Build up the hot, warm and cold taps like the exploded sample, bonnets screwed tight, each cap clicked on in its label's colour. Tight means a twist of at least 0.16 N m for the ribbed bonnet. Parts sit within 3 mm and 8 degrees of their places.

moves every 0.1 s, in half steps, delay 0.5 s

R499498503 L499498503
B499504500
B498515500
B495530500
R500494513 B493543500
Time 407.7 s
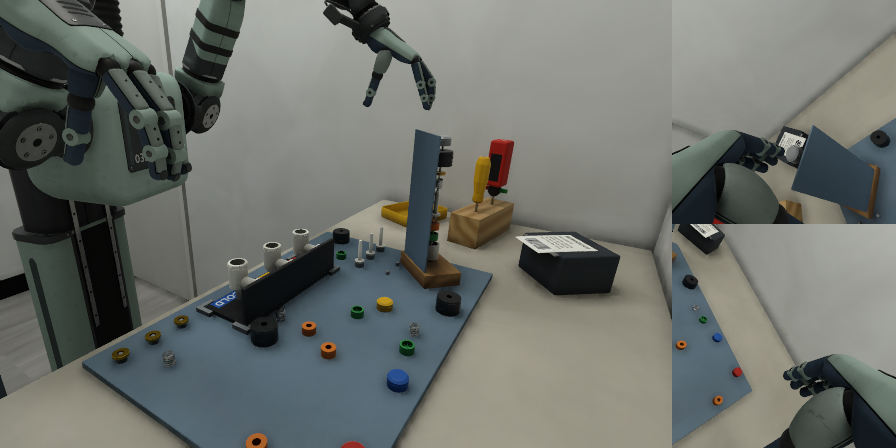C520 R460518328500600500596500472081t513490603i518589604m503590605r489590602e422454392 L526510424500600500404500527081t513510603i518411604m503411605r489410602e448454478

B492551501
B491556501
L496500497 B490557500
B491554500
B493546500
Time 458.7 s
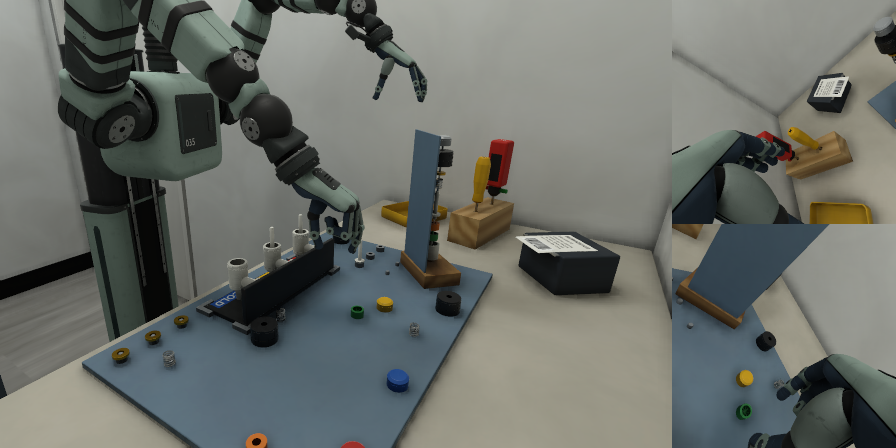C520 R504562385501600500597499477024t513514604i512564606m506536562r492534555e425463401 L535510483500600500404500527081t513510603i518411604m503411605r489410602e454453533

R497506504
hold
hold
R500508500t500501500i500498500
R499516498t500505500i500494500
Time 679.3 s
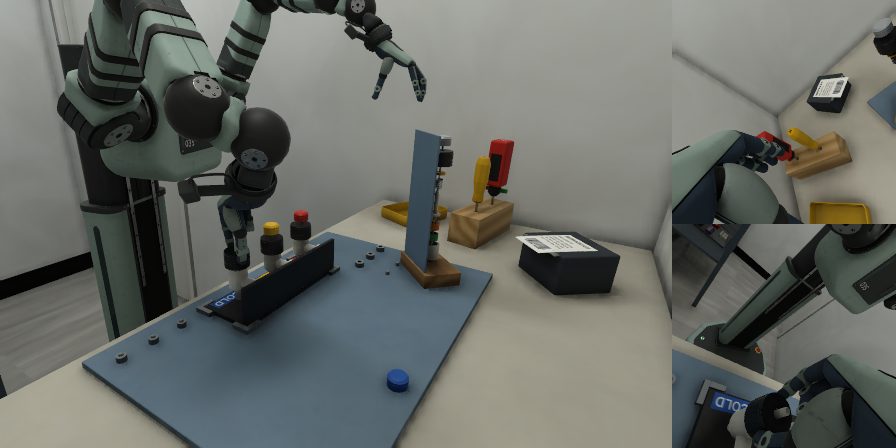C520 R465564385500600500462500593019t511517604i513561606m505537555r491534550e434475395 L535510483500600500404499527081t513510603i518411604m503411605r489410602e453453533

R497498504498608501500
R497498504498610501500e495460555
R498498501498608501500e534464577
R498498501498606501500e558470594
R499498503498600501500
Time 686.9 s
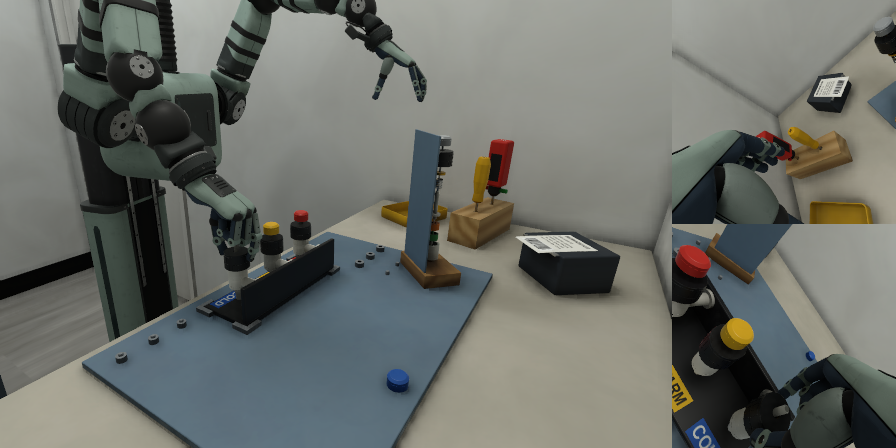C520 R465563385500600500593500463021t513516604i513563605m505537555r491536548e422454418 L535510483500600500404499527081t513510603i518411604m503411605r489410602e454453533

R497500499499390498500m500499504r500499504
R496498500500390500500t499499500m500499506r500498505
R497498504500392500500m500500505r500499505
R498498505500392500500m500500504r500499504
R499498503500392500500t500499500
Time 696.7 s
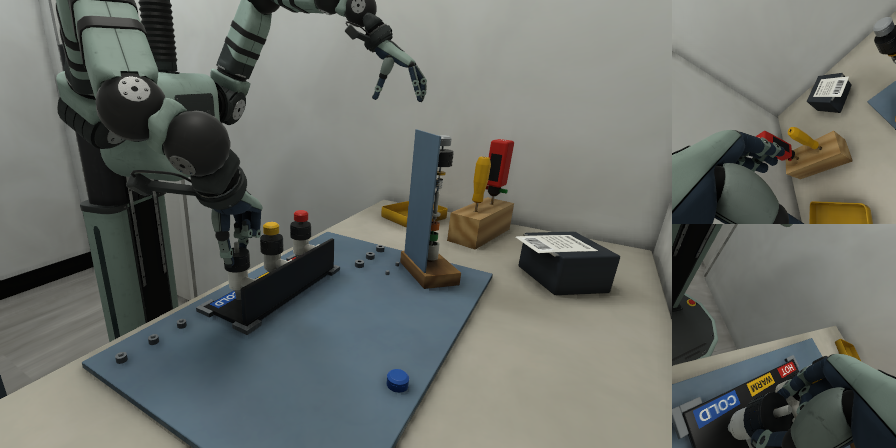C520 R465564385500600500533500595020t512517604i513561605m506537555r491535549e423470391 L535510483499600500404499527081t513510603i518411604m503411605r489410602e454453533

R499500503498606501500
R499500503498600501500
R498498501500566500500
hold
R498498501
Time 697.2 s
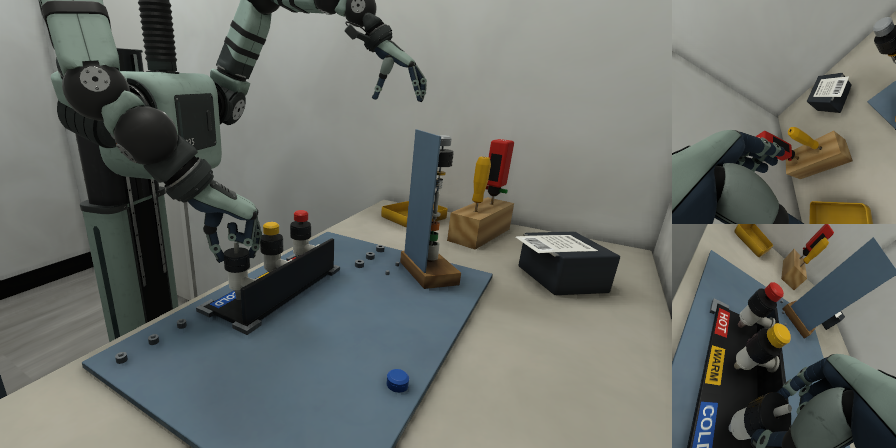C520 R465564384500600501598500521020t512517604i513561605m506537555r491535549e411459398 L535510483500600500404499527081t513510603i518411604m503411605r489410602e454453533

hold
Rt502505499i500495499r500501499
Rt501502500i500498500r500500499
R499496503t499500500i500501500r500499500
Rt500499500r500499501
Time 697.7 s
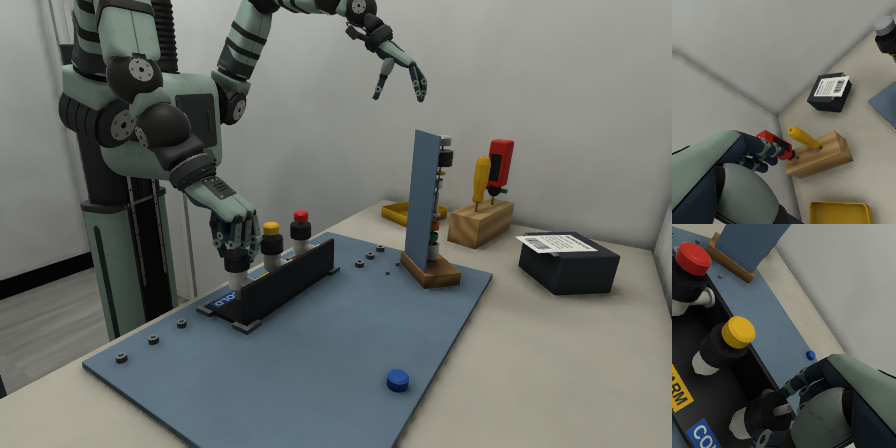C520 R465564384500600500593500463020t513517604i513562605m506537555r491535549e419454415 L535510483499600500404499527081t513510603i518411604m503411605r489410602e454453533

Rt500499500i500501500r500500501
Rt500499500i500501500
R498498501500496500500t500497500i500503500e510502502
R498498501500462500500e504510476
R498500501499420498500t500497500i500501500m500500502r500500502
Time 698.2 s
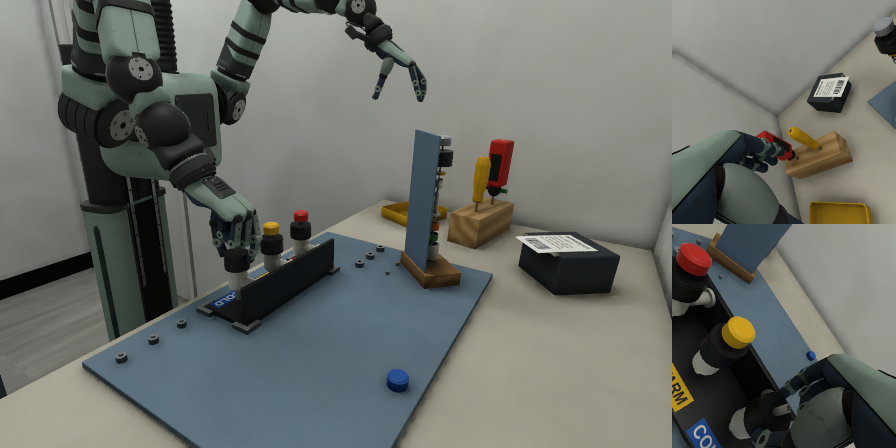C520 R465564385500600500593500463021t513516604i513563605m506537555r491535549e419454415 L535510483500600500404499527081t513510603i518411604m503411605r489410602e454453533

R497500499499398498500i500501500m500499504r500499504
R496498500499392498500m500499506r500499504
R496498502499392498500r500499504e517540448
R499498503500390500500m500500503
R500500504498390501500m500500502
R497500504498392501500e536546469
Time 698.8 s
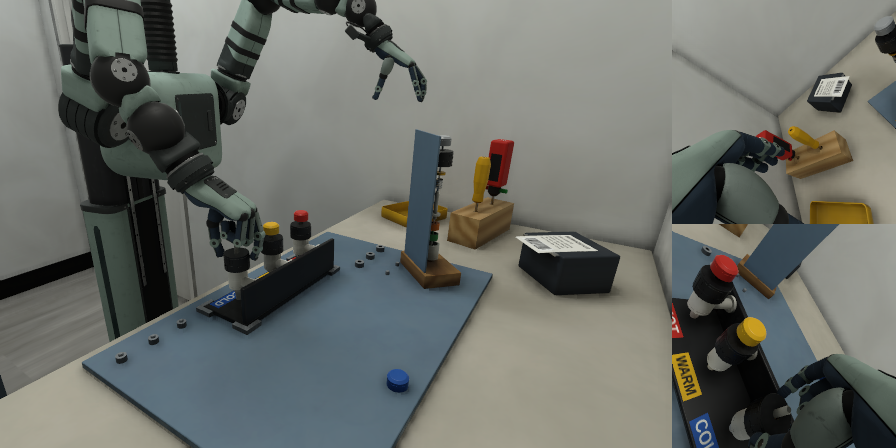C520 R465564385500600500600500492026t513513604i513566605m506537555r491535550e418456409 L535510484499600500404499527081t513510603i518411604m503411605r489410602e454453533

R496498502500392500500
R496496502500392500500
R497498504498392501500
R499500503498394501500
R499500503499394503500
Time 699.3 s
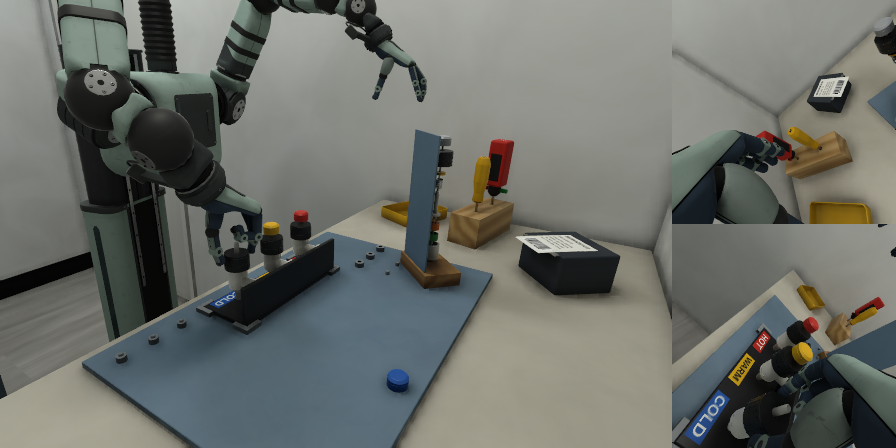C520 R465564385500600500558500581026t512512604i513566605m505536561r491533555e422466395 L535510483500600500404499527081t513510603i518411604m503411605r489410602e454453533

R497498504499394503500
R497498504501394502500e575516602
R497500504501396502500
R498498505500430500500
R500498504500472500500
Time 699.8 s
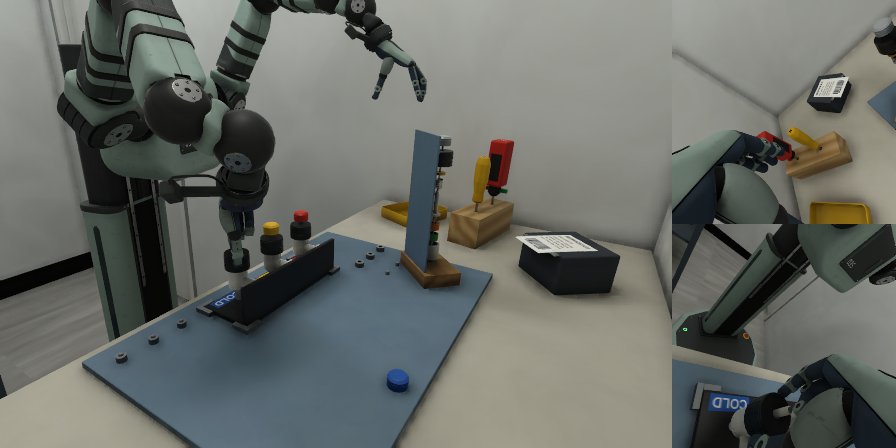C520 R465564385501600500460501592026t512512604i513566605m505536562r491533555e436477396 L535510483500600500404500527081t513510603i518411604m503411605r489410602e454453533

R497498499
hold
hold
hold
R497500504t500503500i499498500
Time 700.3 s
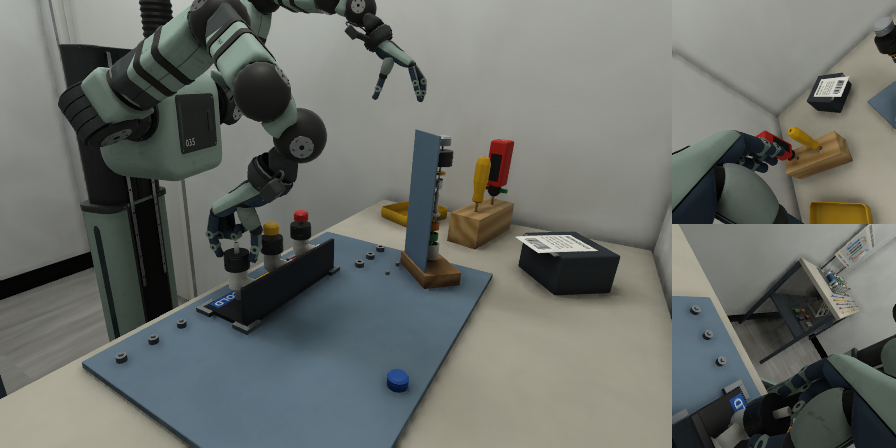C520 R465564386500600500403500523026t512512604i513566605m505536562r491533555e456483424 L535510484499600500404499527081t513510603i518411604m503411605r489410602e453453533

Rt500505500i499495500
R498502501t500505500i500495500
Rt500501500i500499500
Rt500504500i501496500m500500499
R496498502t501506499i501494499m500500497r500500498
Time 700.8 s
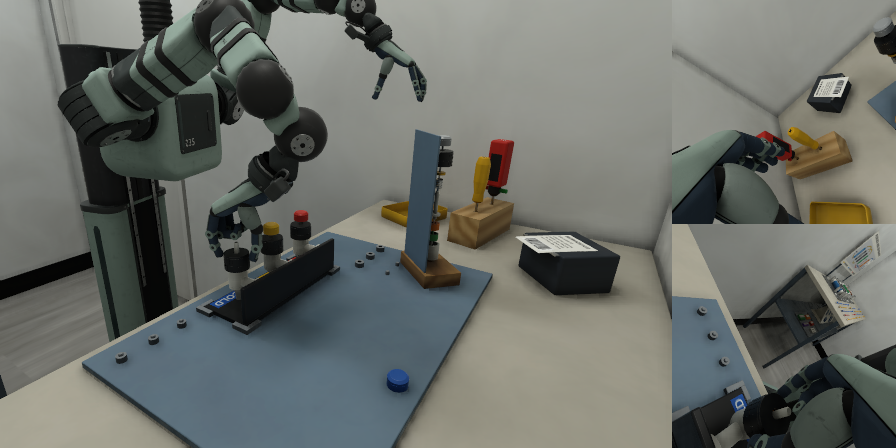C520 R465564385500600500403500522026t512512604i513566605m505536562r491533555e456483423 L535510483500600500404499527081t513510603i518411604m503411605r489410602e453453533

hold
R496500502500506500500t501508499i501493499m500500497r500500497
R496500502499540498500m500500497
R496498500499574498500r500500498
R497498499502590499500i500494499m500500497r500500498
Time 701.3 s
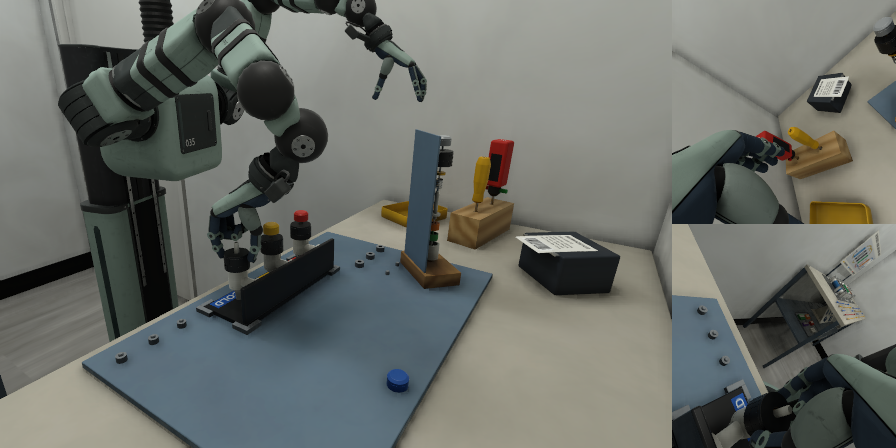C520 R465565385500600500403500523021t513516605i513562605m506536562r491533555e456483423 L535510483500600500404499527081t513510603i518411604m503411605r489410602e454453533

R496498500502594499500
R496498502500594500500r500501498
R497498504500596500500m500501499
R497498504499596498500e434474463
R499498503499594498500
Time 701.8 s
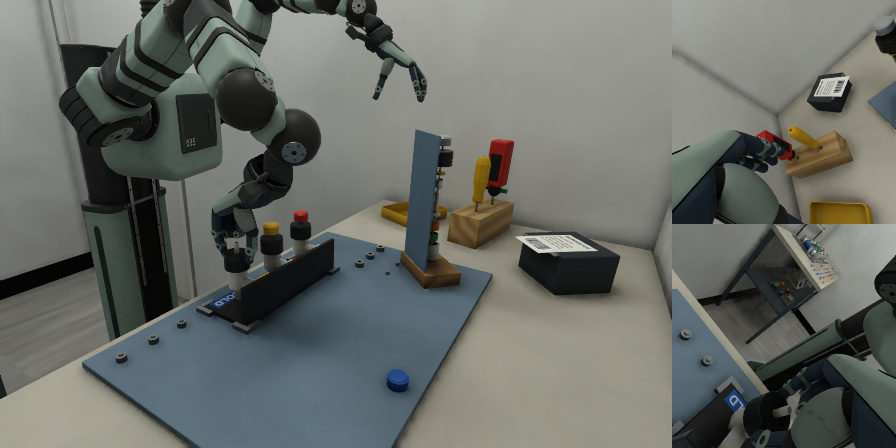C520 R465565385500600500418500557019t512517604i513561605m506536557r492534551e450480411 L535510483499600500404499527081t513510603i518411604m503411605r489410602e454453533

R499498503500594500500t503507499r500501499
R499498503500594500500
R499498503500594500500
R499498503500586500500
R497498504500554500500
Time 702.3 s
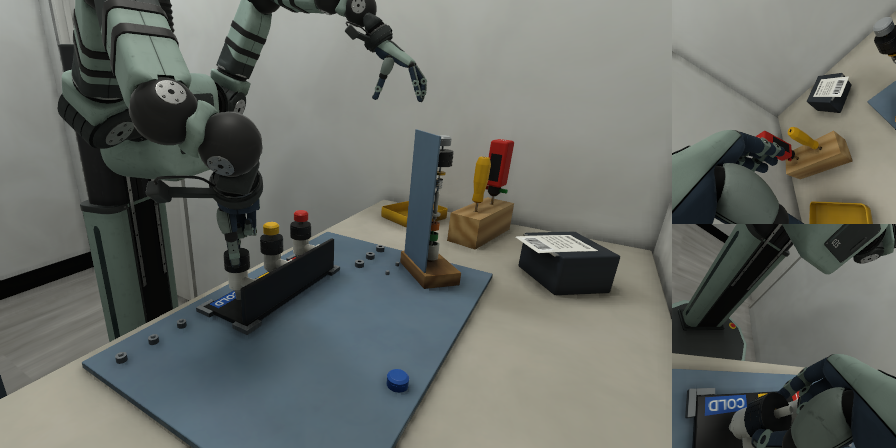C520 R465565385500600500494500600019t512517604i513562605m506537555r491535549e430474393 L535510483499600500404499527081t513510603i518411604m503411605r489410602e454453533

hold
hold
R498498501499500498500t503509498i501491498
R498498501499504498500t503516497i502485497
R499498503500506500500t503520495i503480495m500500499
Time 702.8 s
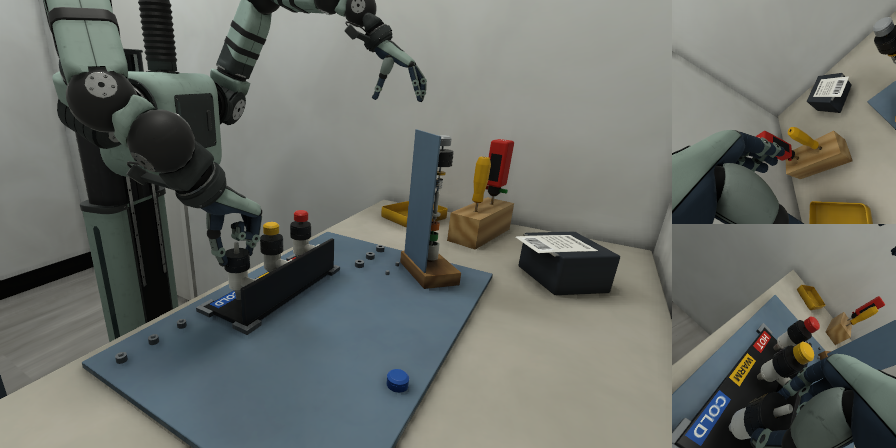C520 R465565385499600500570500571020t513517605i513562605m506537555r491535548e416465393 L535510483499600500404499527081t513510603i518411604m503411605r489410602e454453533

R499498503500514500500r500501499
R499498503500540500500t503521494i502479494
R497498504500564500500m500500499
R497498504500576500500
R499498503500580500500e510474544
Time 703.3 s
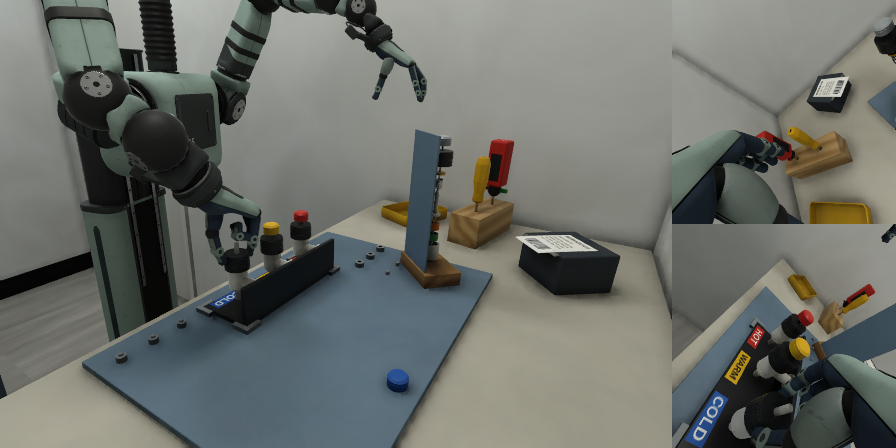C520 R465565384500600500574500567018t513518604i513561605m506537554r491535548e415464394 L535510483500600500404499527081t513510603i518411604m503411605r489410602e454453533

R499498503501580502500e533476560
R499498503501574502500
R499498503498544501500
R498498501499516498500
hold
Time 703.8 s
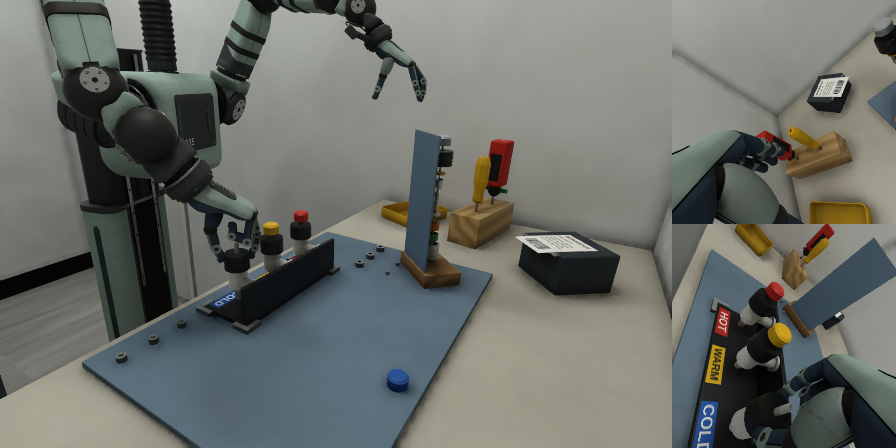C520 R465565384500600500597500524018t513519604i513561605m506537553r491536547e412459398 L535510483500600500404499527081t513510603i518411604m503411605r489410602e454453533

R498498501500500500500
R498498501t507521494
R498498501498502501500
R498498501500516500500
R498498501500526500500
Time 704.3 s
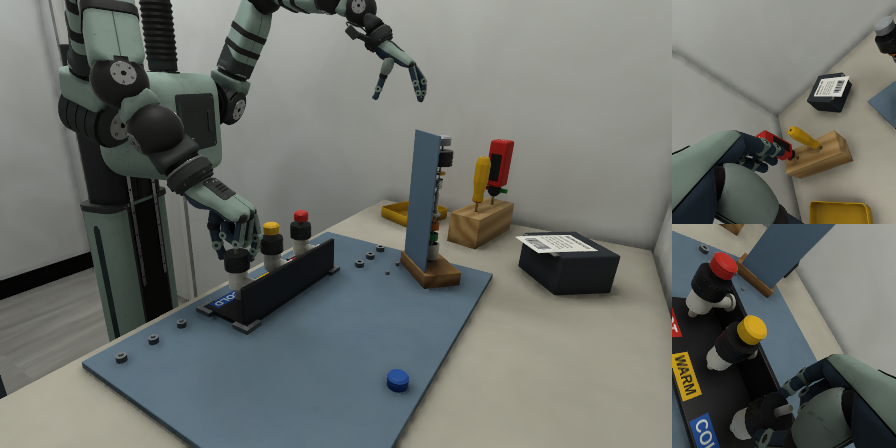C520 R465564385500600500598500481018t511519604i514561605m506537553r491536547e417455409 L535510483499600500404499527081t513510603i518411604m503411605r489410602e454453533

R498498501500520500500
hold
hold
Rt508521494
R498498501500502500500
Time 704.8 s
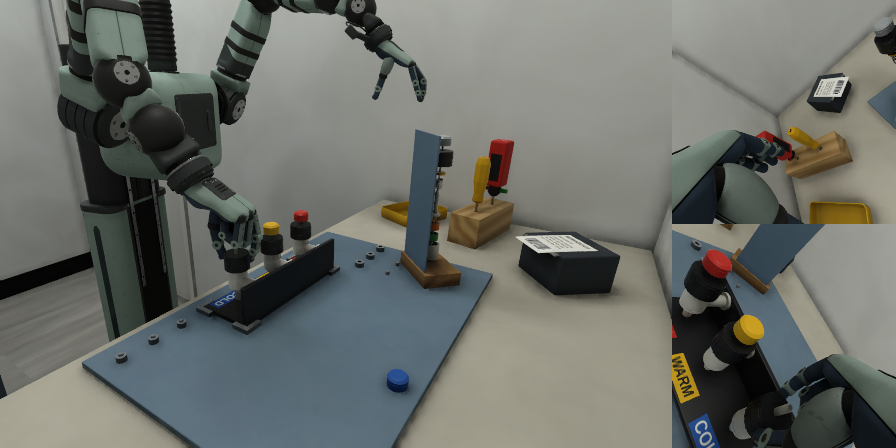C520 R465564385500600500597500474018t511519604i514561605m506537553r491536547e418455410 L535510483500600500404499527081t513510603i518411604m503411605r489410602e454453533

R498498501500510500500
R498498501498518501500
R498498501498516501500
Rt509521494i501480494
hold
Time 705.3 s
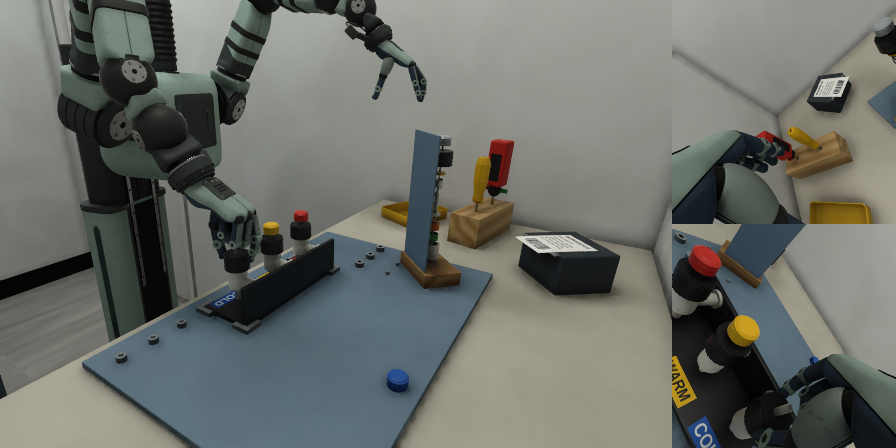C520 R465564385500600500595500469018t511519604i514561605m506537553r491536547e419454413 L535510483500600500404499527081t513510603i518411604m503411605r489410602e454453533

hold
Rt505511498i500489498
R498496501t499500500i501500500
Ri500501500
Rt500499500
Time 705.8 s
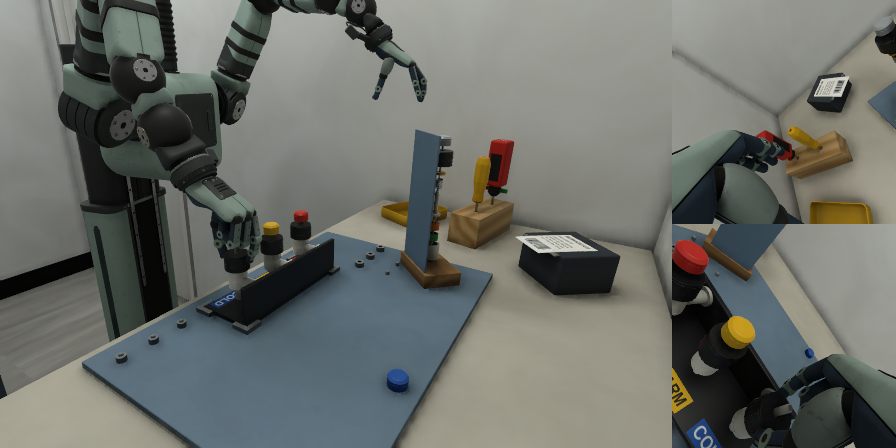C520 R465564385500600500592500461018t511518604i514561605m506537553r491536547e421454416 L535510483499600500404499527081t513510603i518411604m503411605r489410602e454453533

Ri500501500
R499498503500494500500t501499500
R499498503500464500500t501495500i500504500
R499498503502434499500t501494500i499505500m500499504r500499504
R496500500502420499500t501496500i498503500m500499506r500498505
R496500500499418498500t501499500m500499506r500498506
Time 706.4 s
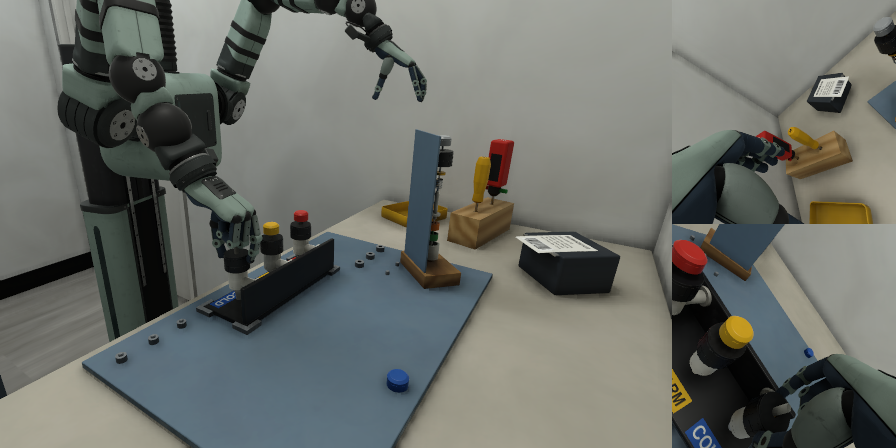C520 R465564384500600500592500460021t510516605i514563605m506537553r491536547e421454417 L535510483500600500404499527081t513510603i518411604m503411605r489410602e454453533

R498500501499418498500m500500505r500499504
R499498503500418500500m500500504r500499503
R499498503498418501500
R499498503499424498500r500500501
R497498504500452500500
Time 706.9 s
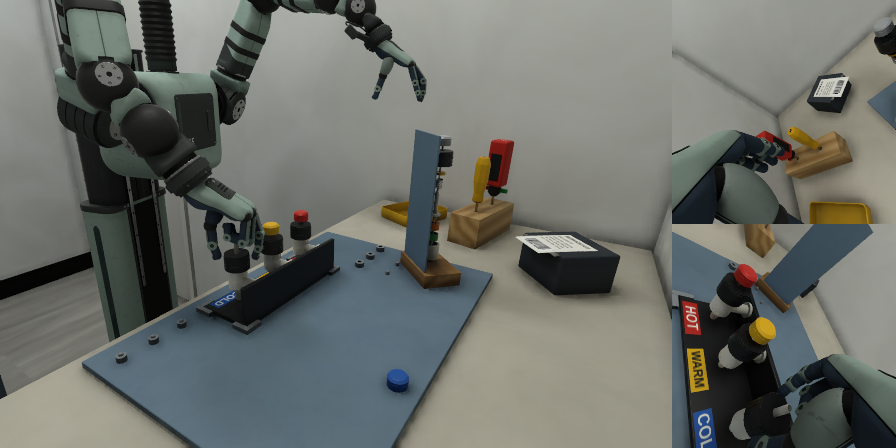C520 R465564384500600500599500516028t512511605i513567606m506536558r492534552e414458402 L535510483500600500404500527081t513510603i518411604m503411605r489410602e454453533

hold
R497498504500498500500
hold
Rt500502500i500498500
Rt500505500i500495500
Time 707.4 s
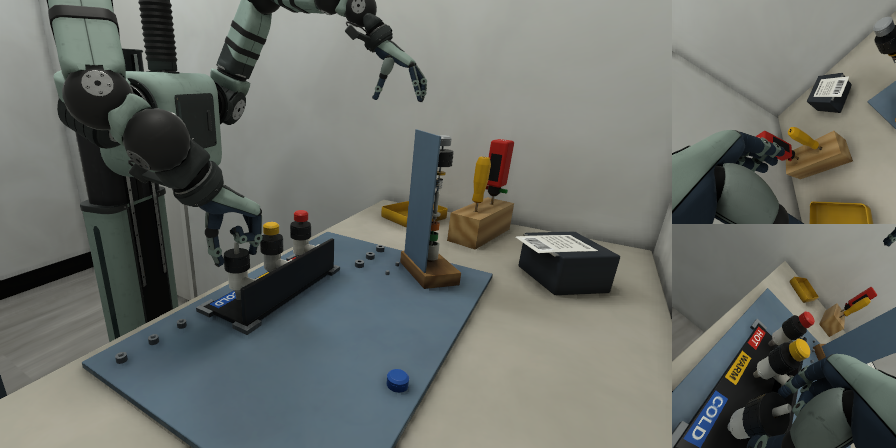C520 R465564384500600500569500573027t512511605i512567606m506536562r492534555e417464394 L535510483499600500404499527081t513510603i518411604m503411605r489410602e454453533

R499500503t500509500i500491500
R499500503t500507500i500494500
Ri500499500
Rt501507498i501491498m500500499
Rt501515496i502483495m500500498r500500497
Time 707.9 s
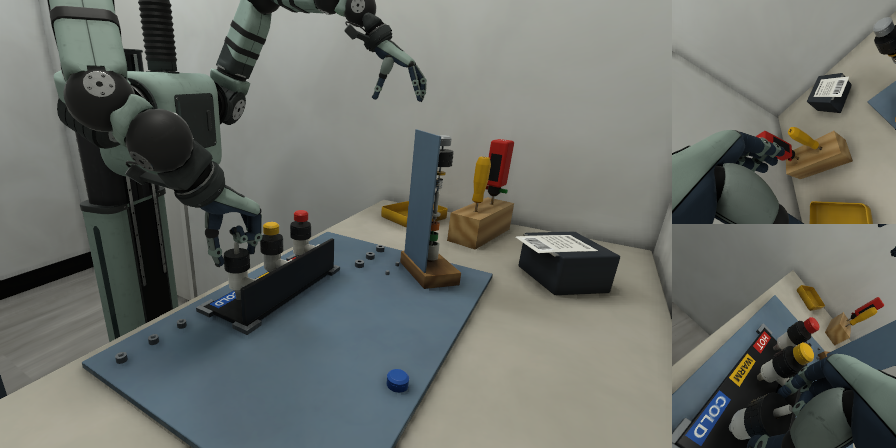C520 R465564385500600500566500575026t512512605i512566606m506536562r492534555e418465394 L535510483500600500404500527081t513510603i518411604m503411605r489410602e454453533

Rt502522494i503476493m500500497
Rm500500497
Rt502522494m500500497r500500498
R498498501500502500500m500500497r500500498
R498498501500506500500r500500498
R498498501500514500500m500500497r500500498
R499498503500530500500
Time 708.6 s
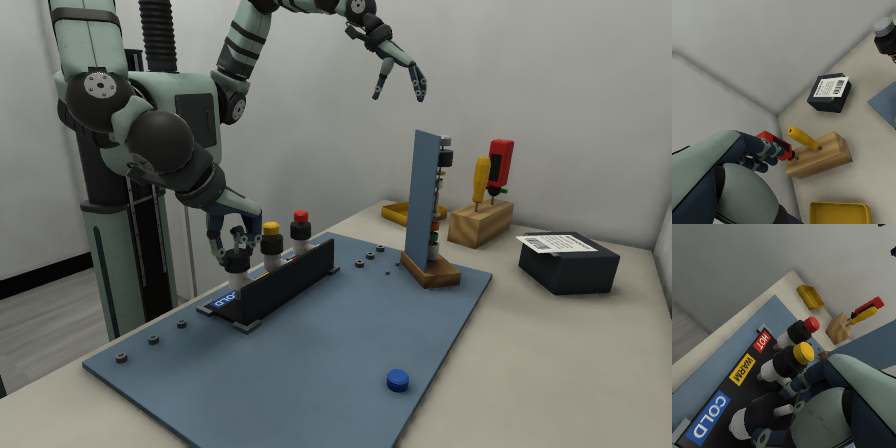C520 R465565385500600500567500575018t513518604i512561605m506536560r492534553e418465394 L535510483499600500404499527081t513510603i518411604m503411605r489410602e454453533

R499498503500546500500m500500498r500501498
R498498501500554500500
R500498500498552501500t507522494m500501499r500501498
R500498500498534501500t511522494m500501499
hold
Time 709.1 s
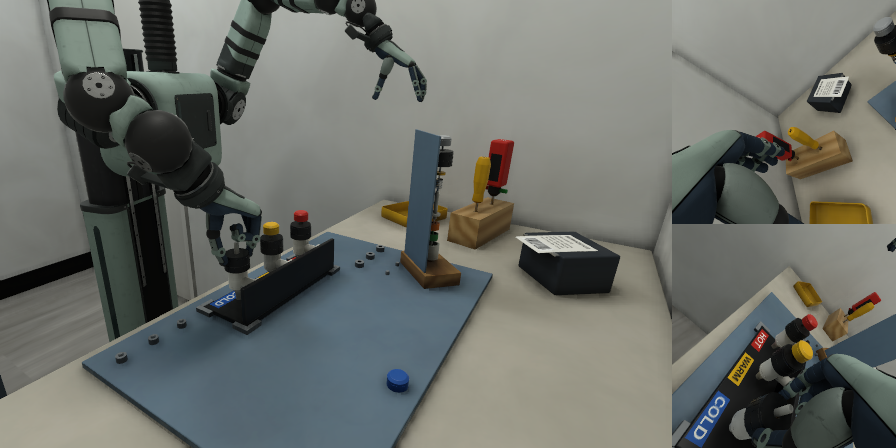C520 R465565385500600500570500571018t512518604i512560605m506536556r492534550e417464394 L535510483500600500404499527081t513510603i518411604m503411605r489410602e454453533

hold
R497498499499514498500t513522494m500501499r500501499
R497498499500526500500
R498498501500520500500
Rt513522494
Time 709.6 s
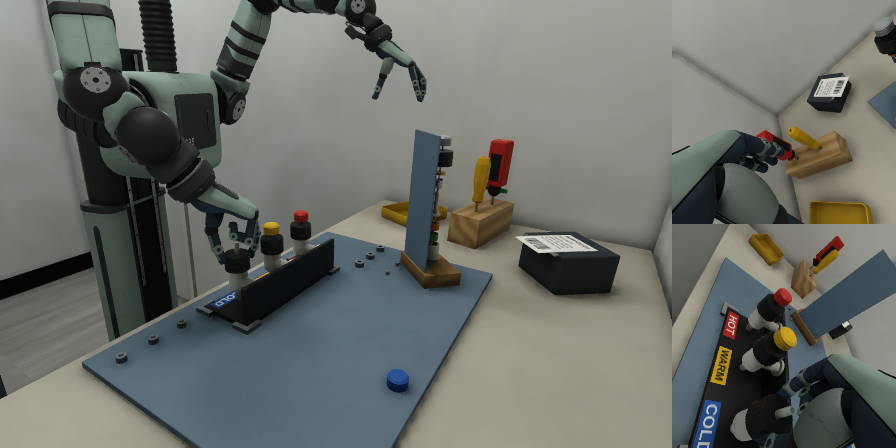C520 R465565385500600500593500538017t505519604i513560605m506537554r492535548e414460398 L535510483499600500404499527081t513510603i518411604m503411605r489410602e454453533

hold
Rt515523493
R498498501498504501500
R498498501498512501500
R498498501500520500500t516523493
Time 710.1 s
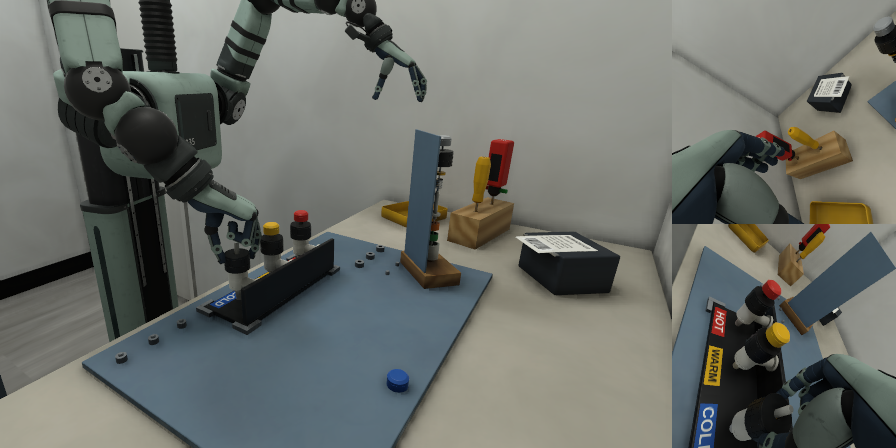C520 R465565385500600500596500526018t506518604i513560605m506538553r491536547e413459399 L535510483499600500404499527081t513510603i518411604m503411605r489410602e454453533

hold
R495498509500506500500
hold
hold
hold
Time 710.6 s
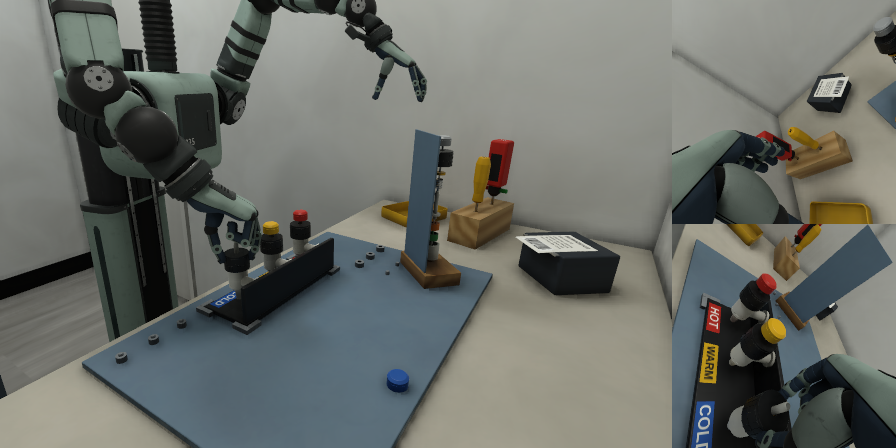C520 R465565384500600499598500521017t510519604i512560605m506538553r491536547e413459400 L535510483499600500404499527081t513510603i518411604m503411605r489410602e454453533

R497500508t508514497i501486497
R497502508t502503500i500497500
Rt500499500i500501500
hold
Rt502499500i501500500
R498496505
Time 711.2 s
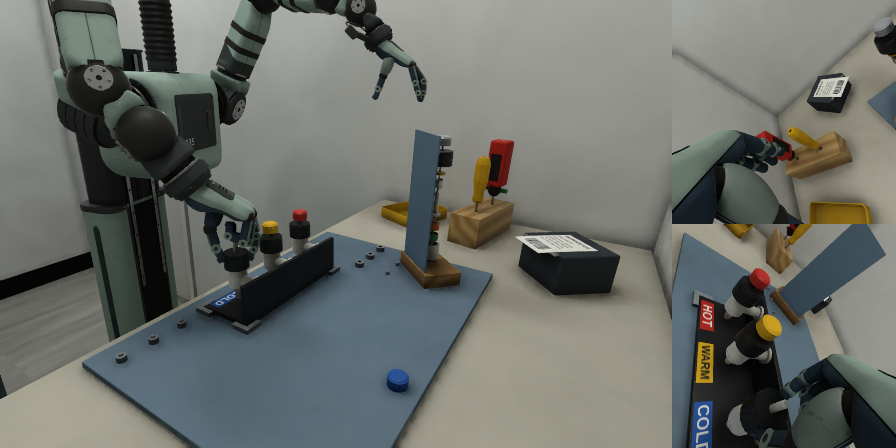C520 R465564384501600499599500517017t510519604i512560605m506538553r491536547e413458401 L535510483500600500404499527081t513510603i518411604m503411605r489410602e454453533

R498476505t501497500i500502500
R502458499t502492500i501506500m500499504r500499503e505484535
R517462470500502500500t502491500i500509499m500498506r500499504e524496522
R536480441501506502500t501494500i500505499m500498506r500500505
R554502423501512502500t501498500i500501500m500500505r500499505
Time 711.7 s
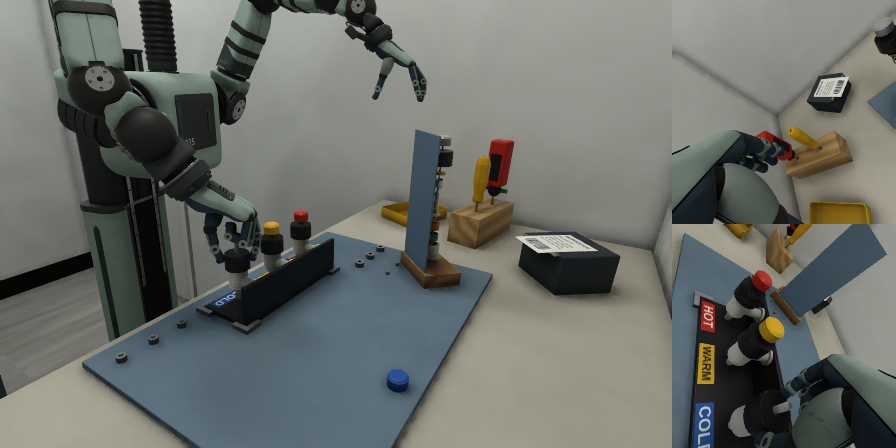C520 R465565384500600499599500517021t509517604i512563606m506538553r491536547e413458401 L535510483500600500404499527081t513510603i518411604m503411605r489410602e454453533

R563522422500516500500m500500504r500499504
R569532425499518498500r500499503
R573536434499520498500
R576536442497520499500e543562460
R581536446497518499500r500500501
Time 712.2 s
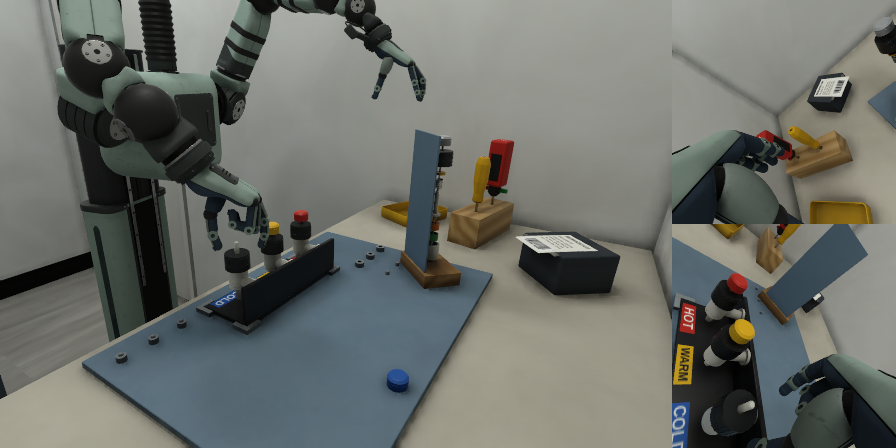C520 R469558378500600500599500515032t512509604i513571605m506536558r492535550e416457404 L535510484500600500404500527081t513510603i518411604m503411605r489410602e454453533

R585538451499520498500
R588538456499520498500
R591536464497518499500
R588532472497516499500
R572524484499510498500
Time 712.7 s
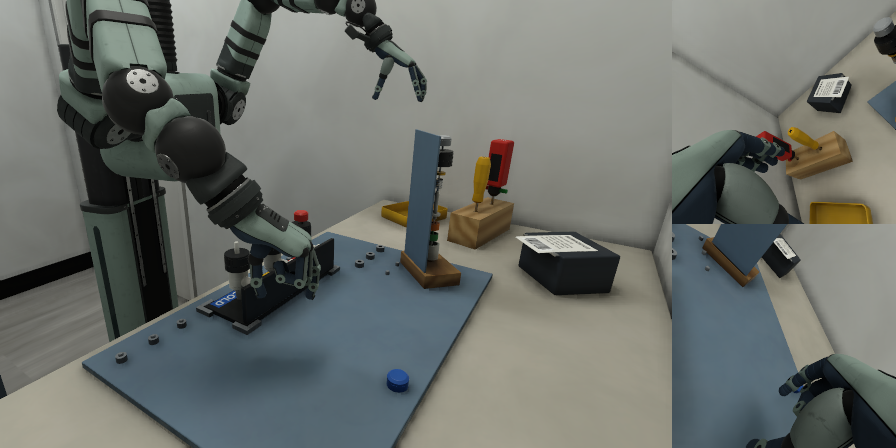C520 R489567358499600500600501498032t512508604i513570606m506536562r492534555e427472393 L535510483500600500404500527081t513510603i518411604m503411605r489410602e454453533

R552518493
R526508499
hold
hold
R497498504
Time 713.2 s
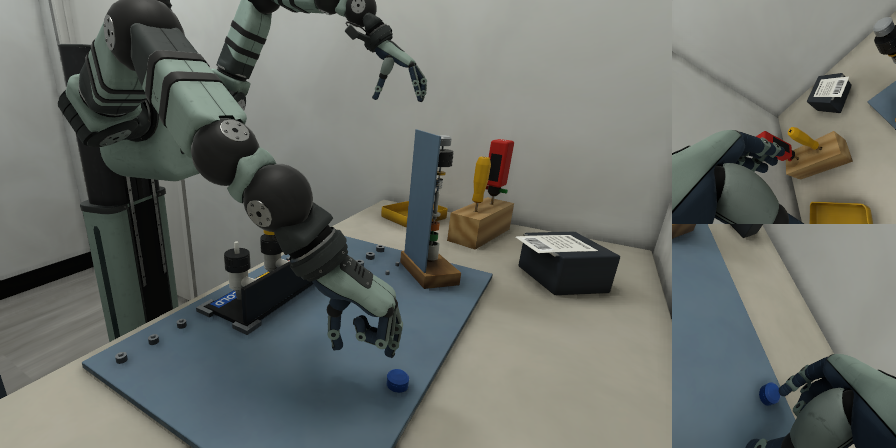C520 R515578346500600500598501481032t512508604i513570606m506536562r492534556e443497388 L535510483500600500404499527081t513510603i518411604m503411605r489410602e453453533

R499500503t500502500i500499500
R502510499t500506500i500495500
R502520499t500509500i500492500
R500522500t500511500i500490500
R498518501i500494500
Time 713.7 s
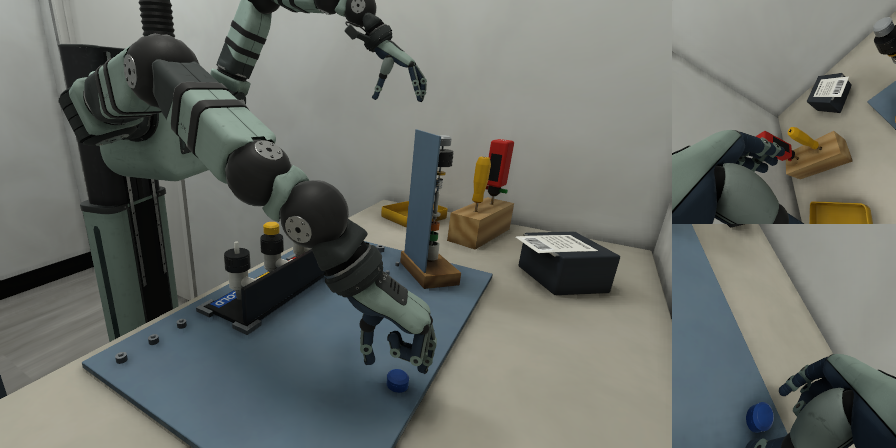C520 R520580346500600500598500480032t512508604i513570606m506536562r492534556e444501388 L535510483500600500404500527081t513510603i518411604m503411605r489410602e453453533

R499508503t500503500i500495499r500500499
Rt500498500i500498500r500499500
Rt500501500i500496500
Rt500501500i500499500
Rt501506499i501495499r500500499
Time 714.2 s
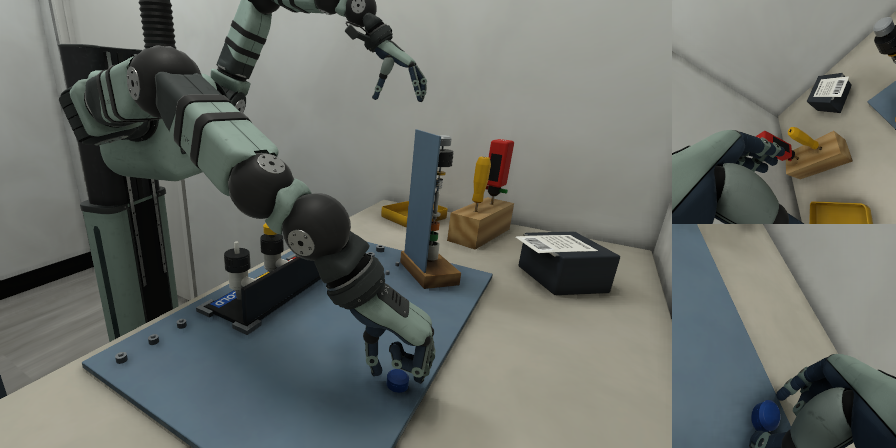C520 R521584345500600500598500480020t512517604i513562606m506536562r492534556e445505387 L535510483499600500404499527081t513510603i518411604m503411605r489410602e453453533

Rt501511498i501491498m500500498r500500498
Rt501512497i501489497m500500497r500500497
hold
Ri502489497m500500497r500500498
R497494504i502489497r500500498
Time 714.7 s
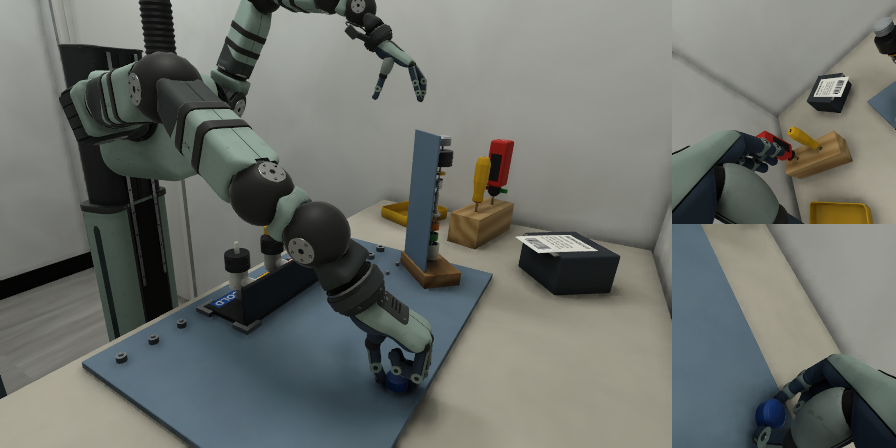C520 R521585345500600500598500480014t512520604i513557605m506536562r492533556e445506387 L535510483500600500404499527081t513510603i518411604m503411605r489410602e453453533

R497476504m500500497r500500498
R492456506
R474440521498502501500m500500497r500500498
R455434535
R438436547500502500500
